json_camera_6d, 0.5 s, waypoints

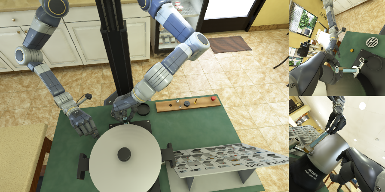R -209 172 648, 49 87 12, 52 -18 -83, 30, tips 15 15 124, 15 78 125, 7 44 74, -10 40 66, -21 39 59. L -75 89 597, -5 83 56, 98 15 -13, 15, tips 21 -33 123, 23 -65 125, 6 -61 125, -10 -41 58, -21 -40 53. Base. Camera 807, -2 -59 -81
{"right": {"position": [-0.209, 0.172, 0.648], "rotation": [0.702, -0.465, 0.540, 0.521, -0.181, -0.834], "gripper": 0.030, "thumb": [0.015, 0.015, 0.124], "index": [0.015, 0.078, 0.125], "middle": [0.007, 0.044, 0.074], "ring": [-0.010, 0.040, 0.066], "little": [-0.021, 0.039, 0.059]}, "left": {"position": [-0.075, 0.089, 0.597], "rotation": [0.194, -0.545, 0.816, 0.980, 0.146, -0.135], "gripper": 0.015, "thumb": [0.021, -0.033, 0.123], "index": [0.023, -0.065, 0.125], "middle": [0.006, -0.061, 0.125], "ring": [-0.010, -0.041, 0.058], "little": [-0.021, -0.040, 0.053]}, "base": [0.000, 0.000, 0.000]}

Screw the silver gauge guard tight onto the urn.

{"right": {"position": [-0.209, 0.172, 0.648], "rotation": [0.702, -0.464, 0.540, 0.522, -0.181, -0.834], "gripper": 0.030, "thumb": [0.015, 0.016, 0.124], "index": [0.015, 0.077, 0.125], "middle": [0.007, 0.044, 0.074], "ring": [-0.010, 0.040, 0.066], "little": [-0.021, 0.039, 0.058]}, "left": {"position": [-0.075, 0.087, 0.598], "rotation": [0.365, -0.506, 0.782, 0.923, 0.304, -0.234], "gripper": 0.000, "thumb": [0.012, -0.052, 0.116], "index": [0.021, -0.050, 0.120], "middle": [0.006, -0.050, 0.120], "ring": [-0.010, -0.042, 0.056], "little": [-0.022, -0.042, 0.051]}, "base": [0.000, 0.000, 0.001]}
